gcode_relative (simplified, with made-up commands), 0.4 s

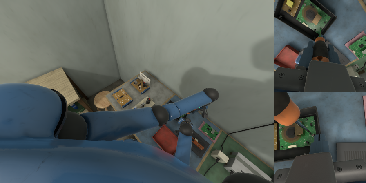R 448 -290 845, 62 -25 -74, -38 -92 -1, 2. L 478 -280 971, 0 0 -100, 3 -100 0, 33. Base. Camera 98 21 1622, 54 17 -83, 30 -95 0

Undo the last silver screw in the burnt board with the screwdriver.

T1 G91 G1 X0.0 Y0.0 Z0.0 A0.0 B0.0 C0.0 S0.3
T2 G91 G1 X0.8 Y1.7 Z0.6 A-0.1 B0.0 C-49.4 S23.0
